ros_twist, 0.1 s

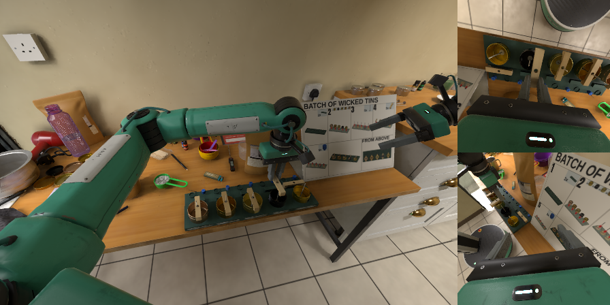R 697 -265 233, 3 77 -64, 100 -4 0, 100. L 553 9 118, 0 0 -100, -49 87 0, 15. Base. Head 18 38. Camera 138 25 517, 75 24 -62, 31 -95 0

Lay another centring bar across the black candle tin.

right_twist: {linear: {x: 0.000, y: 0.000, z: 0.000}, angular: {x: 0.00, y: 0.00, z: 0.00}}
right_gripper: {position: 0.100}
left_twist: {linear: {x: 0.023, y: -0.035, z: -0.020}, angular: {x: 0.00, y: 0.00, z: 0.00}}
left_gripper: {position: 0.000}
cmd_vel: {linear: {x: 0.000, y: 0.000}, angular: {z: 0.00}}
head: {pan: 0.00, tilt: 0.00}
